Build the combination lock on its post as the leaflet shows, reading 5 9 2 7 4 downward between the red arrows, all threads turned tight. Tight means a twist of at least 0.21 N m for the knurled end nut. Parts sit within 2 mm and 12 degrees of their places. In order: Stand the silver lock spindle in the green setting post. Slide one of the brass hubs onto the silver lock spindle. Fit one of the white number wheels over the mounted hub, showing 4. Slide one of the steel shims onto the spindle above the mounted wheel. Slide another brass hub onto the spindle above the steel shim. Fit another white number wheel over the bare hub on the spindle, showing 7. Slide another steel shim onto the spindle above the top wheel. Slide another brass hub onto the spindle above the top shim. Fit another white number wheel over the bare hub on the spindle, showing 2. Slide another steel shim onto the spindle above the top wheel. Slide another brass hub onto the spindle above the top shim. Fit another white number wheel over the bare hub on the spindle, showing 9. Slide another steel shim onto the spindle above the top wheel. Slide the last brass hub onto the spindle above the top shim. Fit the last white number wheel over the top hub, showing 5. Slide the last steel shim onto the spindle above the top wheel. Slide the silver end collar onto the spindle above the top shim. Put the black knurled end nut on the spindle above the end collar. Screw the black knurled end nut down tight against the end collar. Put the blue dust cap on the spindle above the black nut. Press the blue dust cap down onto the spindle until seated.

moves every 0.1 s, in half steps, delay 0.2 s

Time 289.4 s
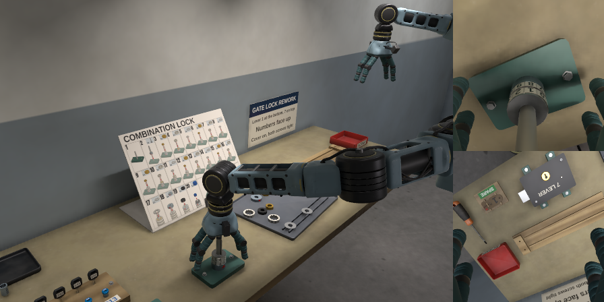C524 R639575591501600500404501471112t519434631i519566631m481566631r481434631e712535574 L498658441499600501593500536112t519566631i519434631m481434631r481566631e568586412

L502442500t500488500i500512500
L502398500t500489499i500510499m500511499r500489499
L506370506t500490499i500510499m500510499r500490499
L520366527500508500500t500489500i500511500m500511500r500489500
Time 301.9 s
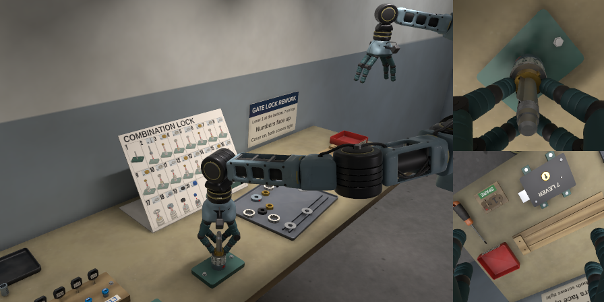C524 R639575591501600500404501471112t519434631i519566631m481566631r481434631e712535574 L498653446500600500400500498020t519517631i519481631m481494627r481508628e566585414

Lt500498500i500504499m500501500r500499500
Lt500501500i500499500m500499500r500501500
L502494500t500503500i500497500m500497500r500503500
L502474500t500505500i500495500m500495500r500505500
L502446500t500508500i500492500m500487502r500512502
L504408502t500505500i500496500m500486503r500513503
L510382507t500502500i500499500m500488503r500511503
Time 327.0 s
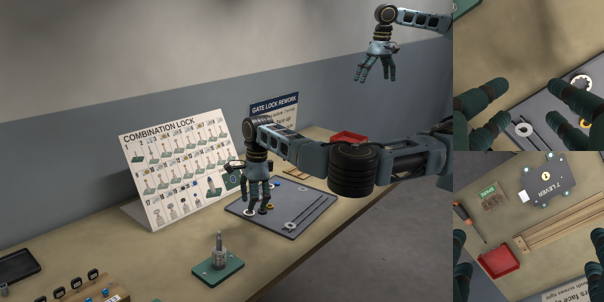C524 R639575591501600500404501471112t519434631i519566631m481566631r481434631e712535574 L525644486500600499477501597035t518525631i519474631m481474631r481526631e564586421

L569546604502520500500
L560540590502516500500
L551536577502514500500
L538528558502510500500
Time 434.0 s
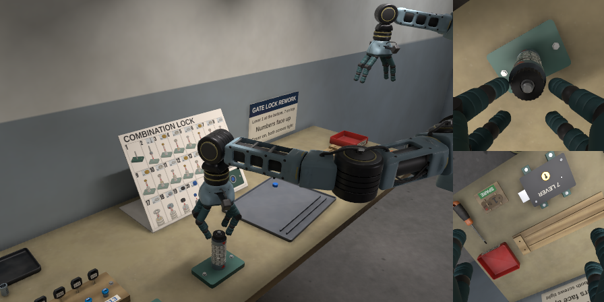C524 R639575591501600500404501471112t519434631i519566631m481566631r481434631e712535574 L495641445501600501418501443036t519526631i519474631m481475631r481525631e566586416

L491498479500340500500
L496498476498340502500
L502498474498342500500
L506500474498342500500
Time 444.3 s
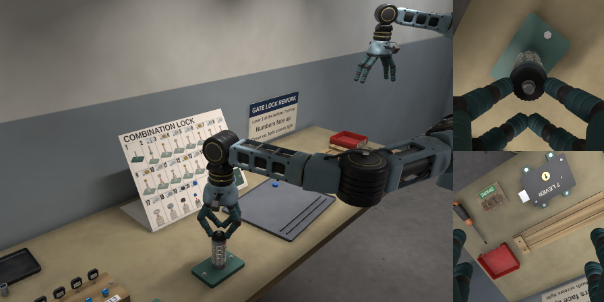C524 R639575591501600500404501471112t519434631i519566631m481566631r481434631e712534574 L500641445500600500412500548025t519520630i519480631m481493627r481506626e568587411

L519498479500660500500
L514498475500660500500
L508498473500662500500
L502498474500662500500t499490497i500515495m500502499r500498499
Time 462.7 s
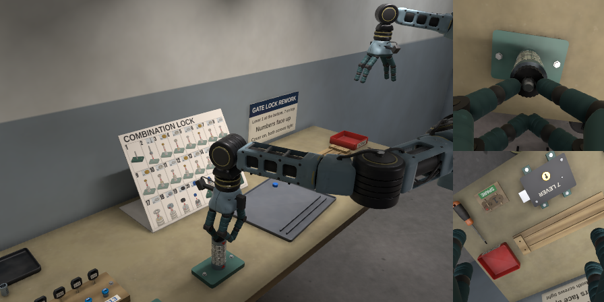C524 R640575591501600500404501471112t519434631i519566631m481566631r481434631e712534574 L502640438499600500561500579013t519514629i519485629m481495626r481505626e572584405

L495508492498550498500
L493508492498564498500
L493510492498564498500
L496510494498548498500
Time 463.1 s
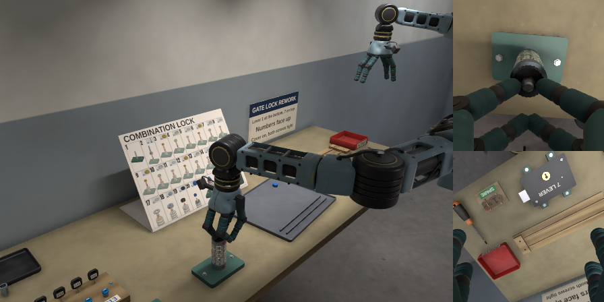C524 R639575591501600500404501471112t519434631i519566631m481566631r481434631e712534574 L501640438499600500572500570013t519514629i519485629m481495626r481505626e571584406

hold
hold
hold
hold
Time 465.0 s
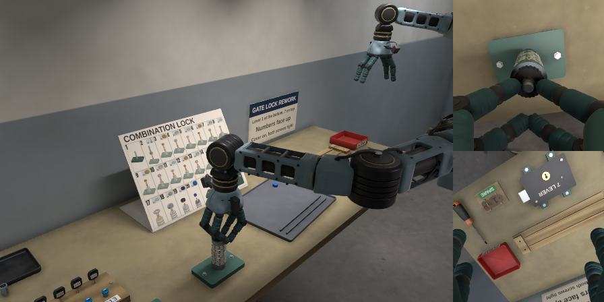C524 R639575591501600500404501471112t519434631i519566631m481566631r481434631e712534574 L501640437499600500581500558014t518515629i519485629m481490627r481510627e571585406

L507456508t501510503i500489503
L520444535500498500500m500496501r500504501
L534446568498494500500t499500500i500499500
L551466605500492500500t500498499
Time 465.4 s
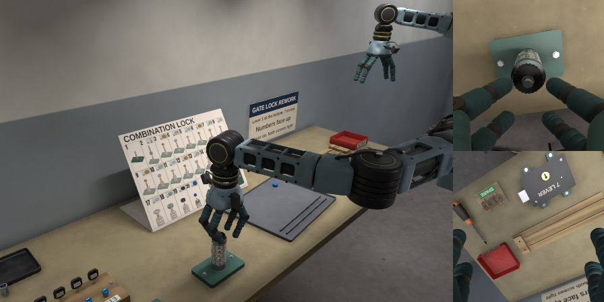C524 R639575591501600500404501471112t519434631i519566631m481566631r481434631e712534574 L502635440500600500581500558034t519525632i519475632m481477631r481523631e571584406

L562488628500492500500
L567512642500492498500t500499500i500501500e480512533
L570526646
L572534648500494498500i500501500
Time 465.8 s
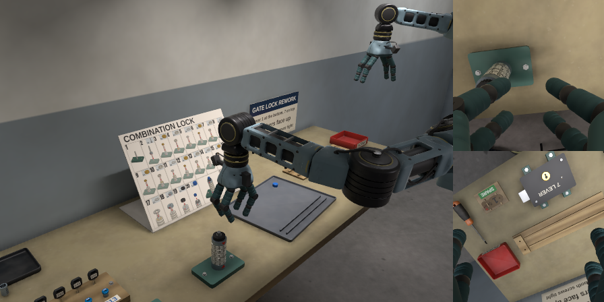C524 R639575591501600500404501471112t519434631i519566631m481566631r481434631e712534574 L510632457500600499579501562031t519523631i519476631m481477631r481523631e569585409

L572536650502494500500
L574536650502494500500
L574538648502494500500
L572538648
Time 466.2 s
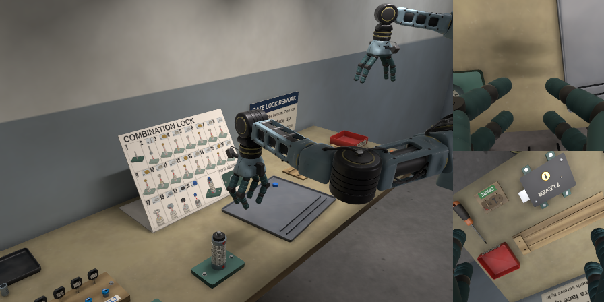C524 R639575591501600501404501471112t519434631i519566631m481566631r481434631e712534574 L522639483500600499576501565030t518523631i519477631m481477631r481523631e565589419

L572538648502496500500
L572536648502494500500
L572536648
L572536648502494500500
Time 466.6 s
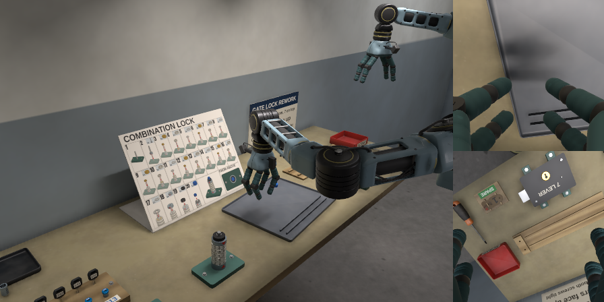C524 R639575591501600501404501471112t519434631i519566631m481566631r481434631e712534574 L531644504500600499575500566030t518523631i519477631m481477631r481523631e562594434

L572538646502494500500
L569538644500494502500
L567536640
L562536626502496502500
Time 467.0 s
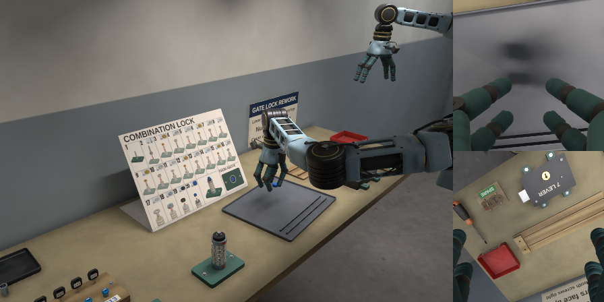C524 R639575591501600501404501471112t519434631i519566631m481566631r481434631e713534574 L542651528501600499572500569030t518523631i519477631m481477631r481523631e563599454

L551534605
L539528576
L525522548502498502500
L514512525
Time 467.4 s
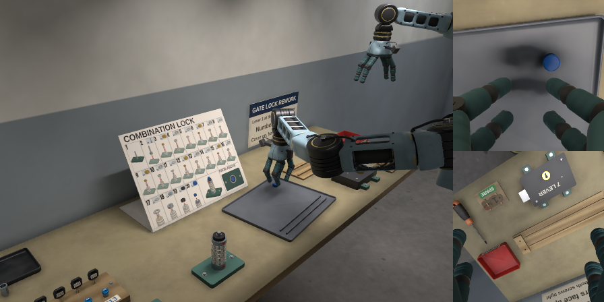C524 R639575592501600500404501471112t519434631i519566631m481566631r481434631e713534574 L551656546500600499571500570030t518523631i519477631m481477631r481523631e568600472

hold
hold
hold
hold
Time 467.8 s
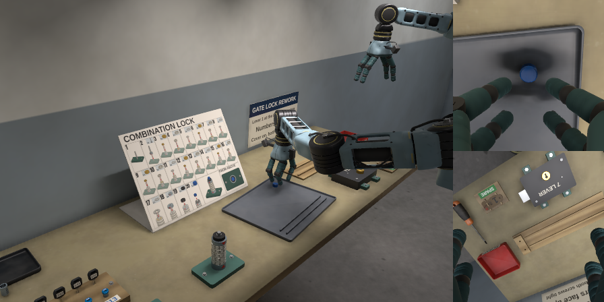C524 R639575592501600500404501471112t519434631i519566631m481566631r481434631e713534574 L552658550500600500571500571030t518523631i519477631m481477631r481523631e570601475

hold
L500500498
L500500496
hold
L500500496
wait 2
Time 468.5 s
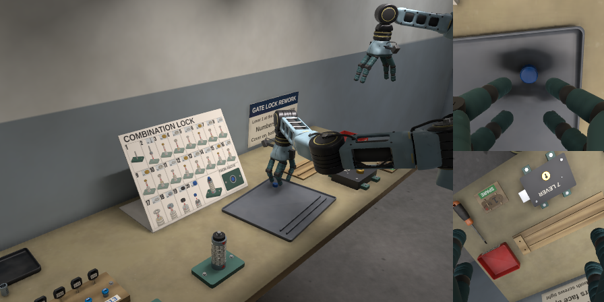C524 R639575592501600500404501471112t519434631i519566631m481566631r481434631e713534574 L552658549500600500571500571030t518523631i519477631m481477631r481523631e570601475

L502516498
L502530498
L502538498
L502536498
L502524500
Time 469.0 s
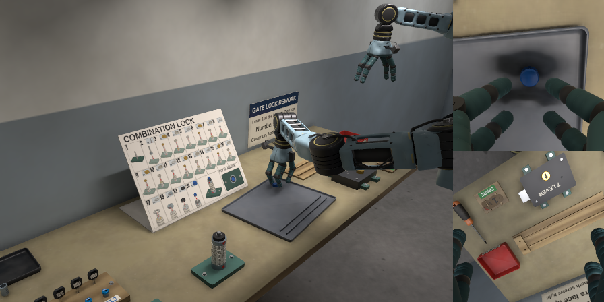C524 R639575592501600500404501471112t519434631i519566631m481566631r481434631e713534574 L552662549500600500571500571030t518523631i519477631m481477631r481523631e571602475

hold
L502504498
hold
hold
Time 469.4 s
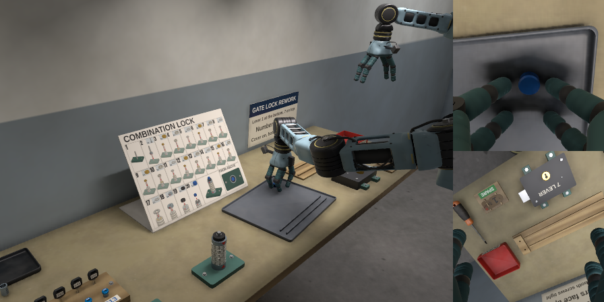C524 R639575591501600500404501471112t519434631i519566631m481566631r481434631e713534574 L552665549500600500571500571030t518523631i519476631m481477631r481523631e571603475

Lt500495500i500506500m500505500r500495500
hold
Lt500494500
Lt500494500i500507499m500505500r500495500
L502504500500500498500t500495500
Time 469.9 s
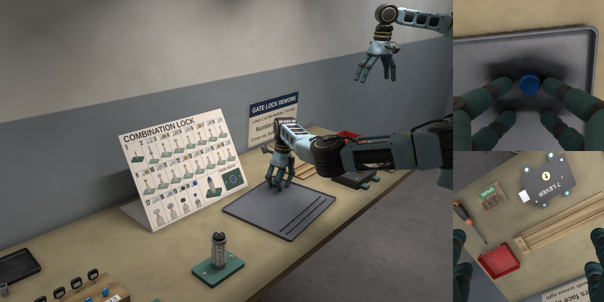C524 R639575591501600500404501471112t519434631i519566631m481566631r481434631e713534574 L552665549499600500571501571025t518519631i519478632m481481631r481519631e571603475

Li500507499m500504500r500496500
Lt500498499i500503499m500502499r500498499
Lt500495498i500508497m500506498r500494498
Lt500491497i500513495m500511496r500489496
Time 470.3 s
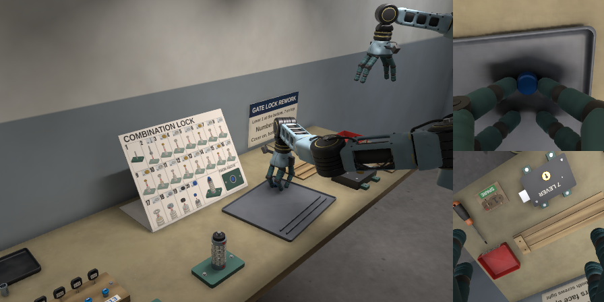C524 R640575592501600500404501471112t519434631i519566631m481566631r481434631e713534574 L552665550500600500571500571017t518516631i519482631m481486630r481514630e571603475

Lt500490496i500515494m500512495r500488495
hold
L500502496t500490497i500514495
Lt500490497r500495498
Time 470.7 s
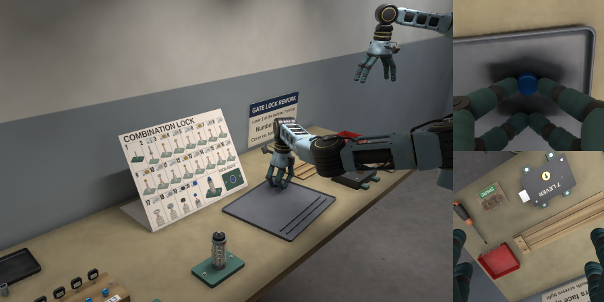C524 R639575592501600500404501471112t519434631i519566631m481566631r481434631e713534574 L552665550500600500571500570015t518514630i519484630m481494627r481506627e571603475

hold
hold
L500478494
L495452486500498500500
L483430457500490500500
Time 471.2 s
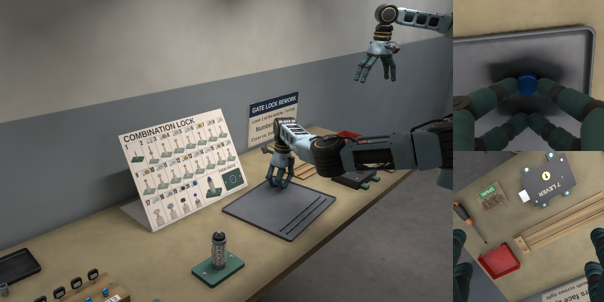C524 R639575592501600500404501471112t519434631i519566631m481566631r481434631e713534574 L552664549500600500571500571014t518514631i519483631m481494627r481506628e571603475

L469424422500484500500
L454434385498476500500
L443446361500470498500
L436456348498466498500
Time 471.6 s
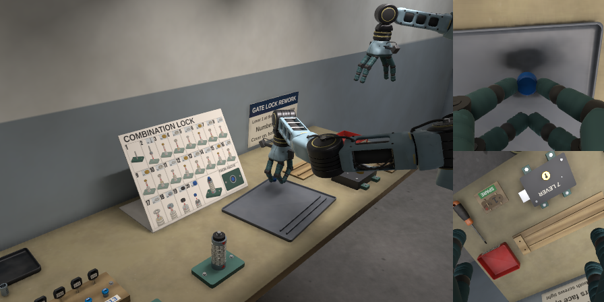C524 R639575592501600500404501471112t519434631i519566631m481566631r481434631e713534574 L548654540500600500566500575014t518514631i519483631m481494627r481506628e566600465

L436460342498464498500
L435460340498464500500
L435460340498464500500
L435460338498466500500
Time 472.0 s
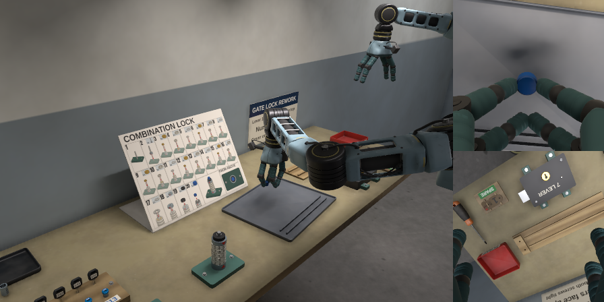C524 R639575591501600500404501471112t519434631i519566631m481566631r481434631e713534574 L536646513500600500548500588014t518514631i519483631m481494627r481506628e561597443

L433460338498464498500t500492497i500514495m500504499r500496499
L433462338498464498500
L433462340498464498500
L436460342500466500500i500513495m500504498r500497498
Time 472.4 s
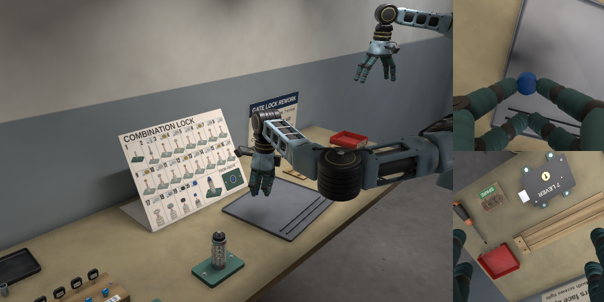C524 R639575591501600500404501471112t519434631i519566631m481566631r481434631e713534574 L527641491500600500533500594014t518514631i519483631m481493628r481506628e564592424

L436460342498466500500i500512496m500503499r500498499
L436466342498466500500t500493497m500502499
L438472346498466500500i500511496r500498499
L443484359498468502500t500494498
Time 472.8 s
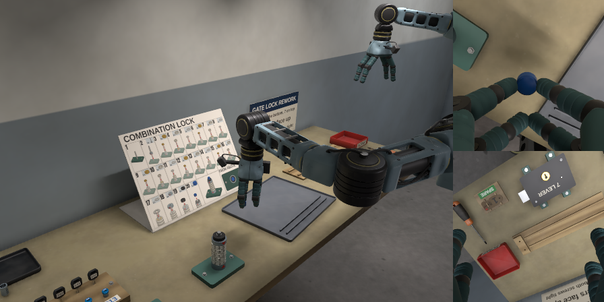C524 R639575591501600500404501471112t519434631i519566631m481566631r481434631e712534574 L516635466501600500514500599015t518514631i519483631m481493628r481507628e569586410

L452492379498472502500t500493498i500513496
L464498408498480502500t500492497i500514495m500504498r500496498
L478500437500486500500
L488500465i500513495m500503498
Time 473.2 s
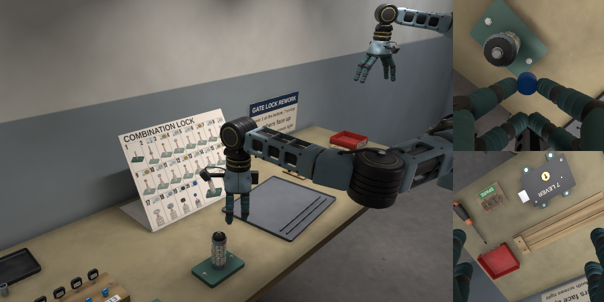C524 R639575591501600500404501471112t519434631i519566631m481566631r481434631e712534574 L507634445501600500498500600015t518514631i519483631m481493628r481507628e572583405

Lm500503499r500497499
L502498494498498502500
hold
L504498500
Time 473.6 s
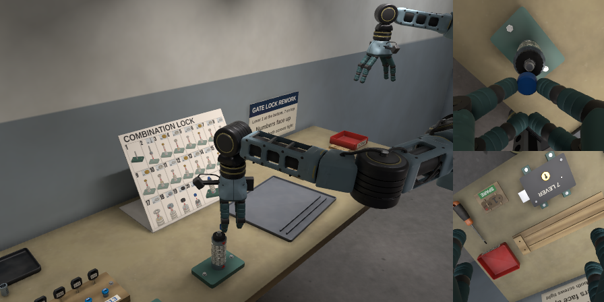C524 R639575591501600500404501471112t519434631i519566631m481566631r481434631e712534574 L505634441501600500495500600015t518514631i519483631m481493628r481507628e572583404

hold
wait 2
L504498502
L504498504t500493498i500512496m500502499
hold
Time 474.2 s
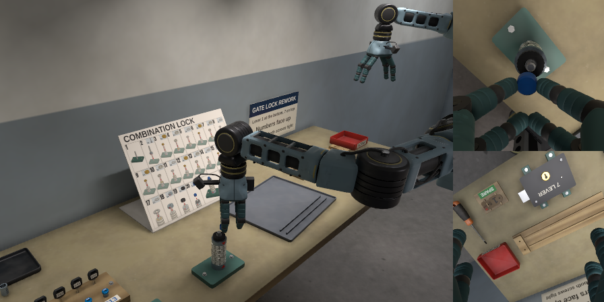C524 R639575591501600500404501471112t519434631i519566631m481566631r481434631e712534574 L506634441500600500495500600015t518514631i519483631m481493628r481507628e573583404

hold
Li500511496r500498499
Lm500501499r500499499
Lt500494498i500510497
Li500509497m500500499r500501500
L496500500i500510497m500501500r500499500
L486508501502500502500t500493497i500511496m500502499r500498499
L482514501t500492497i500512496m500503499r500497499
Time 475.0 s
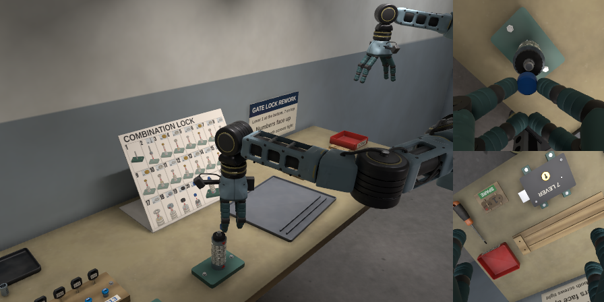C524 R639575591501600500404501471112t519434631i519566631m481566631r481434631e712534574 L506634441500600500495500600015t518514631i519483631m481493628r481507628e572583404

L488516501
L494516500i500513495m500504499r500496499
L500514500
Lm500503499
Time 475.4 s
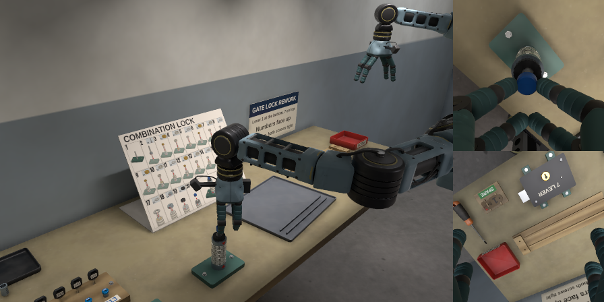C524 R639575591501600500404501471112t519434631i519566631m481566631r481434631e712534574 L503636442500600501495499600015t518514631i519483631m481493628r481507628e571584406

L504504500i500512496r500498499
Lt500494498i500511496m500501499r500499499
hold
Li500510497r500499500
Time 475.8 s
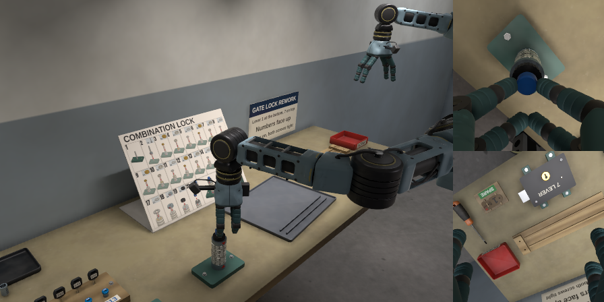C524 R639575591501600500404501471112t519434631i519566631m481566631r481434631e712534574 L503638442499600501495499600015t518514631i519483631m481493628r481507628e571584406

hold
Li500512496m500502499r500498499
Lt500497499i500506498m500501500r500499499
Lt500501500i500500499m500499500r500500499
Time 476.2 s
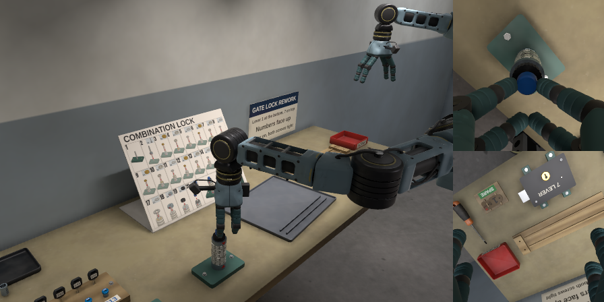C524 R639575591501600500404501471112t519434631i519566631m481566631r481434631e712534574 L503638442499600501495499600015t518514631i519483631m481493628r481507628e571584406

L502496500t500502500i500498500m500498500r500502500
L502490500500498500500t500504500i500496500m500496500r500504500
L502484500i500496500m500496500r500504501
L504478498498500498500t500503500i500498500m500495501r500505501
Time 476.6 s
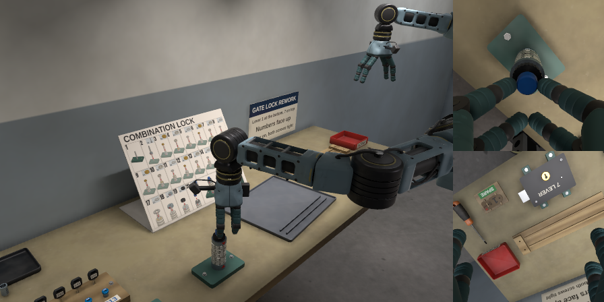C524 R639575591501600500404501471112t519434631i519566631m481566631r481434631e712534574 L503638442499600501495499600020t518517631i519481631m481491628r481509628e571584406

L504480498i500501500m500494502r500507502
Lm500493502r500507502
Lm500494502r500506502
hold
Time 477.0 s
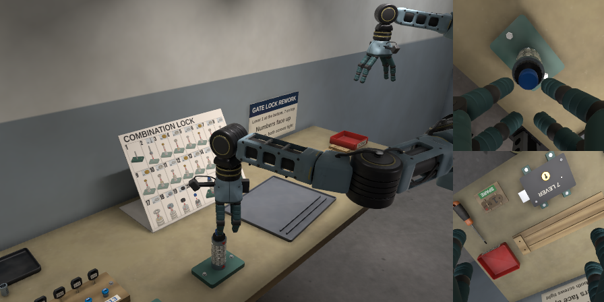C524 R639575591501600500404501471112t519434631i519566631m481566631r481434631e712534574 L503635441500600500494500600024t518519631i519479631m481485630r481515630e571584406

hold
Lt500495500i500505500m500503500r500496500
Lm500504500
Lt500495500i500505500r500495500
Lt500495500i500505500m500504500r500496500
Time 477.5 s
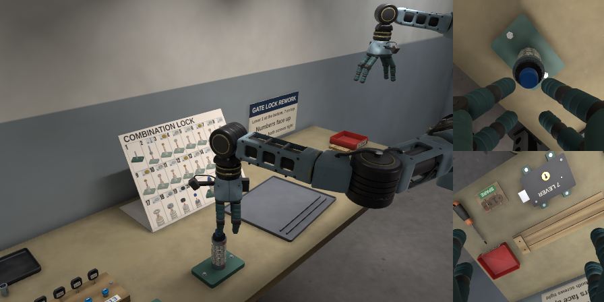C524 R639575591501600500404501471112t519434631i519566631m481566631r481434631e712534574 L503635441500600500495500600017t518516631i519483631m481484631r481516631e571584406

Lt500495500i500505500m500504500r500496500
Lt500495500i500505500r500496500
Lt500495500i500505500m500504500r500496500
Lt500495500i500505500m500504500r500496500
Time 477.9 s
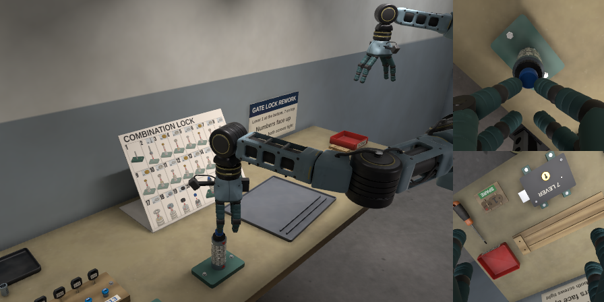C524 R639575591501600500404501471112t519434631i519566631m481566631r481434631e712534574 L503635441500600500495500600007t518511631i519488631m481487631r481512631e571584406

Lt500495500i500505500r500496500
Li500505500m500504500r500496500
L502502500m500504501r500496501
L502508498m500504500r500497500
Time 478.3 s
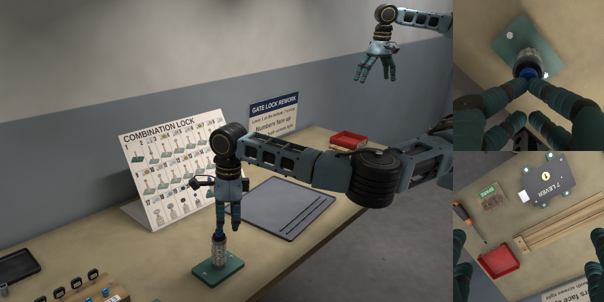C524 R639575591501600500404501471112t519434631i519566631m481566631r481434631e712534574 L503635441500600500495500600000t518506632i519493632m481492631r481507631e571584406

L502514500t500496498i500506497m500503498r500496498
L502518500t500490495i500516493m500512494r500487493
L502522500t500481489i500529482m500526484r500473483
L502524500t500474483i500538471m500535473r500465472
L500526498t500475484i500537472m500534474r500466473
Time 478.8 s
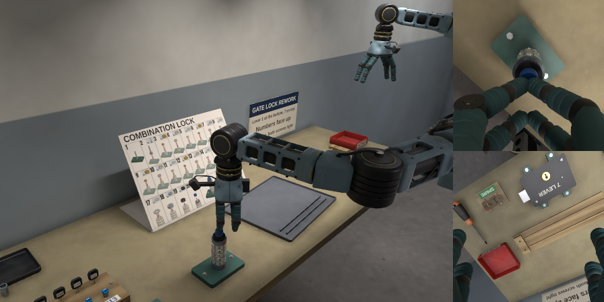C524 R640575591501600500404501471112t519434631i519566631m481566631r481434631e712534574 L503635441499600500494500600000t518505631i519494631m481493631r481505631e571584406

L500526498
L500526500
L500528500
hold
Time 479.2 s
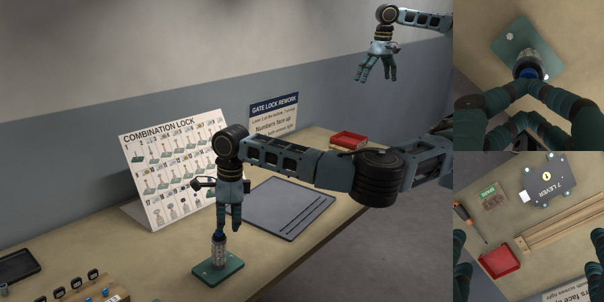C524 R640575592501600500404501471112t519434631i519566631m481566631r481434631e712534574 L503636441498600500494500600000t518504630i519495631m481494630r481504630e571584406

hold
L500524498
L500514498
L500504498
L500496500
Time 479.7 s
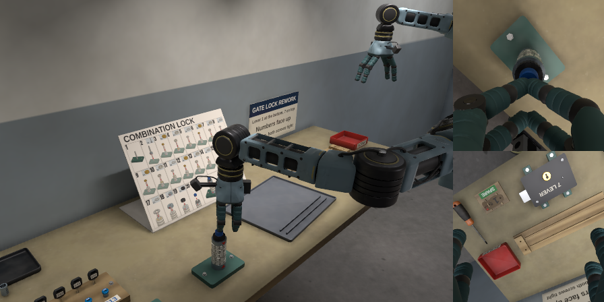C524 R640575592501600500404501471112t519434631i519566631m481566631r481434631e712534574 L503636441498600499494501600000t518504630i519495631m481494630r481504630e571584406

L500492500
hold
L504494498
hold
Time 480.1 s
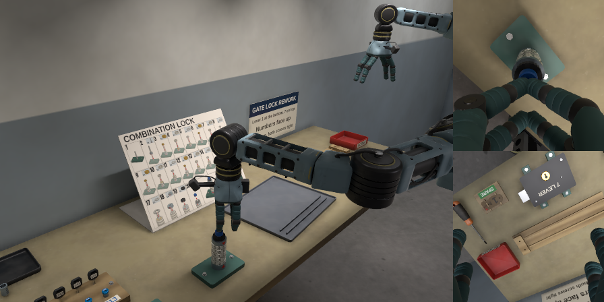C524 R639575591501600500404501471112t519434631i519566631m481566631r481434631e712534574 L502636442500600499495501600000t518504630i519494631m481494630r481504630e571584407

hold
hold
hold
Lt500479486i500533475m500530478r500470477
Lt500482489i500529480m500525482r500474482
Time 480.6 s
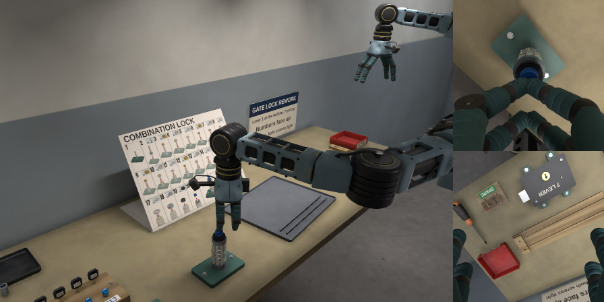C524 R639575591501600500404501471112t519434631i519566631m481566631r481434631e712534574 L503635441500600500495500600000t518504630i519494631m481494630r481504630e571584406

L504498500500498500500t500491493i500519487m500516488r500484488
Lt500507499i500498497m500497498r500504498
Lt500519501i500483500m500483501r500519501
Lt500518502i500481502m500482502r500520502
L502502500i500485502m500486502r500515502
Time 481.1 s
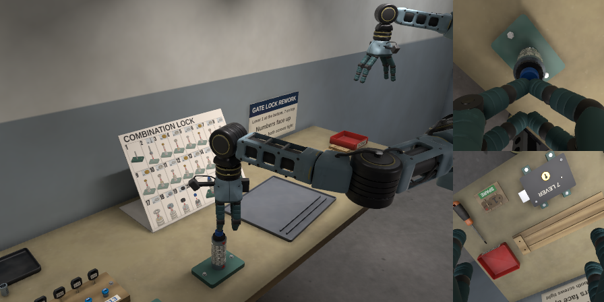C524 R639575591501600500404501471112t519434631i519566631m481566631r481434631e712534574 L503635441501600500494500600004t518512630i519491629m481490629r481509629e571584406

L502506500t500504500m500494501
L502510500i500498500r500501500
L504514500t500499500m500501500
L504516500i500501500m500501500
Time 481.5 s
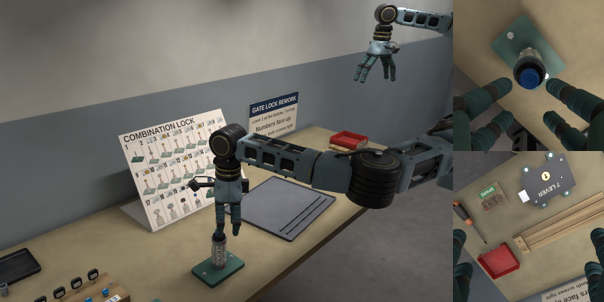C524 R639575591501600500404501471112t519434631i519566631m481566631r481434631e712534574 L503636441501600500494500600030t518523631i519477631m481477631r481523631e571584407

L504514500t500499500r500499500
Lt500499500
Li500501500m500501500r500499500
Lt500499500i500501500r500499500
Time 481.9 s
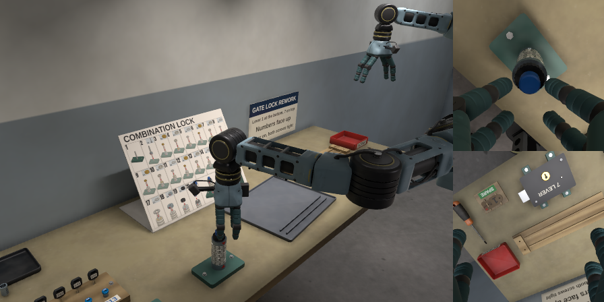C524 R639575591501600500404501471112t519434631i519566631m481566631r481434631e712534574 L503639441501600500494500600028t518522631i519478631m481478631r481522631e571585406

Li500501500m500501500r500499500
L502498500
hold
Lt500495500i500505500m500505500r500495500
L502498502
Lt500495500i500505500m500505500r500495500
Lt500497499i500505499m500504499r500495499
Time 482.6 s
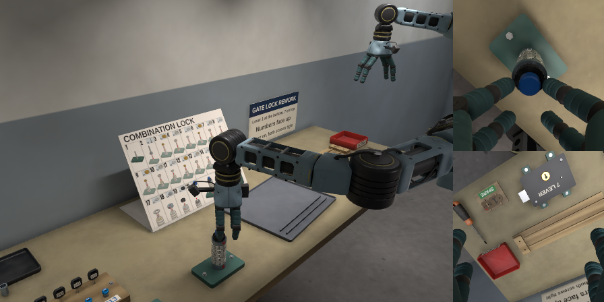C524 R639575591501600500404501471112t519434631i519566631m481566631r481434631e712534574 L503639441501600500494500600020t518518631i519482631m481482631r481518631e571585406

Lt500495498i500509497m500508497r500492497
L504496500t500492497i500513495m500512495r500488495
L504494500r500491496
Lt500492497i500513495r500493497
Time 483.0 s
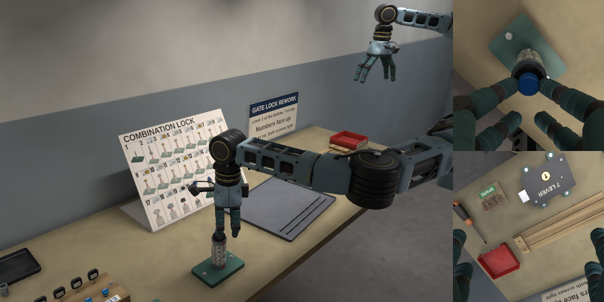C524 R639575591501600500404501471112t519434631i519566631m481566631r481434631e712534574 L503639441501600500494500600015t518516630i519484631m481490629r481510629e571585407

Lm500503499r500497499
hold
Lt500493498i500512496m500502500
hold
Li500511496r500498500
Lt500495499i500508497m500501500r500499500
L502498502t500498499i500503499
Lt500501500i500499500m500499500r500501500
Lt500503500i500497500m500497500r500503500
L504496500t500505500i500495500m500495500r500505500
L504478500t500511500i500488500m500484502r500516502
